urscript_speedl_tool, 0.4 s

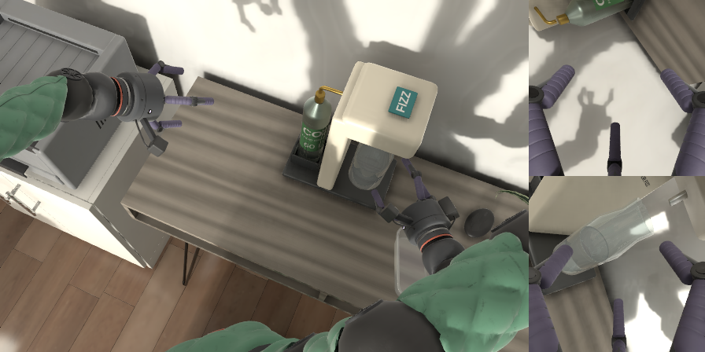R 276 886 408, -24 26 94, -2 -96 26, 102. L -140 741 505, 65 64 41, -44 76 -48, 101. Camera 1069, 0 91 42, 100 0 0

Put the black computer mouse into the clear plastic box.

speedl(in_tool([-0.047, -0.044, -0.035, 0.57, -0.27, 0.30]), a=5) # right
rq_move(0) # right
speedl(in_tool([0.000, 0.000, 0.000, 0.00, 0.00, 0.00]), a=5) # left
rq_move(1) # left
